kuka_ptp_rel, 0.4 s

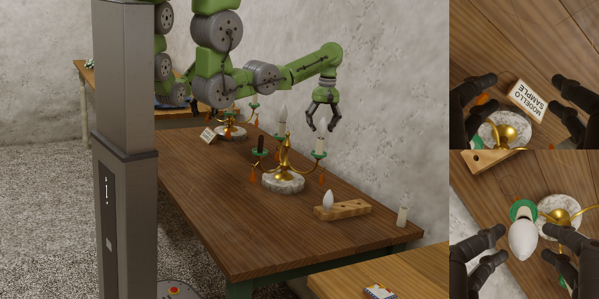R joints 0 0 85 21 129 135 -16, 556 -195 259, 0 0 -100, -83 56 0, 42, tips 18 -29 147, 18 29 147, -18 29 147, -18 -29 147. L joints 30 1 31 83 67 -155 -20, 440 407 160, 0 0 -100, -55 83 0, 63, tips 19 40 147, 18 -39 146, -18 -40 147, -18 40 146. Torso joints 776. Base. Camera -631 -1264 722, 55 76 -34, 82 -57 5

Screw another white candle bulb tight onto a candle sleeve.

R: PTP_REL {A1 -0.53, A2 -3.82, A3 1.90, A4 3.36, A5 -1.93, A6 2.96, A7 -50.32}
L: PTP_REL {A1 -0.02, A2 -0.21, A3 0.60, A4 -0.22, A5 0.45, A6 -0.51, A7 0.46}
L: GRIP(63.7)
SET_torso({t1 -1.6})
